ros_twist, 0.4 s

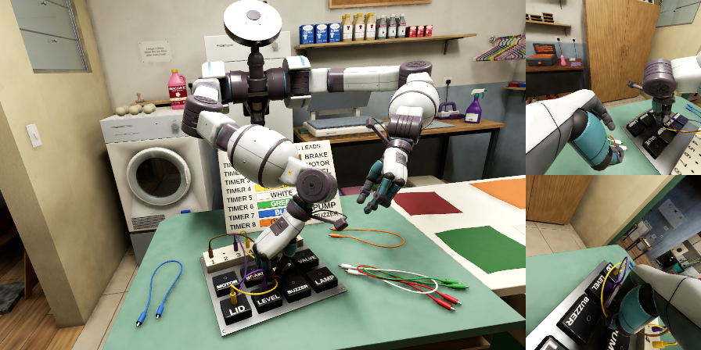R 853 -65 47, -21 -7 -97, 33 -94 0, 0, tips 20 43 154, 24 69 156, 9 56 79. L 776 209 175, -4 -57 -82, -100 9 -1, 21, tips 21 -29 153, 23 -87 155, 9 -55 93. Base. Camera 1442 -127 536, -93 8 -35, 11 99 -7

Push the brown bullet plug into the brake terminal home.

right_twist: {linear: {x: 0.001, y: 0.001, z: 0.047}, angular: {x: 0.00, y: 0.00, z: 0.00}}
right_gripper: {position: 0.000}
right_thumb: {thumb_x: 0.000, thumb_y: 0.000, thumb_z: 0.000}
right_index: {index_x: 0.000, index_y: 0.000, index_z: 0.000}
right_middle: {middle_x: 0.000, middle_y: 0.000, middle_z: 0.000}
left_twist: {linear: {x: 0.000, y: 0.000, z: 0.000}, angular: {x: 0.00, y: 0.00, z: 0.00}}
left_gripper: {position: 0.021}
left_thumb: {thumb_x: 0.000, thumb_y: 0.000, thumb_z: 0.000}
left_index: {index_x: 0.000, index_y: 0.000, index_z: 0.000}
left_middle: {middle_x: 0.000, middle_y: 0.000, middle_z: 0.000}
cmd_vel: {linear: {x: 0.000, y: 0.000}, angular: {z: 0.000}}
